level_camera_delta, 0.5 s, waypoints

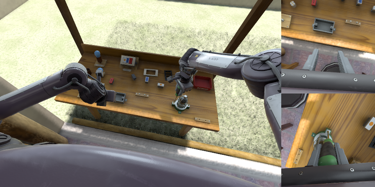R 232 665 436, 0 100 0, -34 0 94, 29. L -160 569 334, 4 91 42, 100 0 -9, 44. Base. Head 11 57. Camera 843, 0 84 54, 100 0 0

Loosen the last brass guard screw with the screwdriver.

R500499500501621500471 L500500499
